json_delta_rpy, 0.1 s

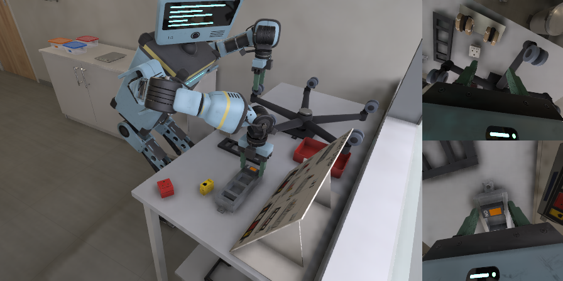R 583 -294 49, 0 -1 -100, 98 -18 0, 65. L 468 64 221, -1 1 -100, 1 100 1, 65. Base. Camera 761 -1012 681, -36 74 -58, 89 45 2

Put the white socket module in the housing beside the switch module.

{"right": {"position": {"x": -0.8, "y": -1.5, "z": 7.5}}, "left": {"position": {"x": 4.5, "y": -11.6, "z": -23.4}, "rotation": {"roll": -0.2, "pitch": 0.0, "yaw": -0.5}}}
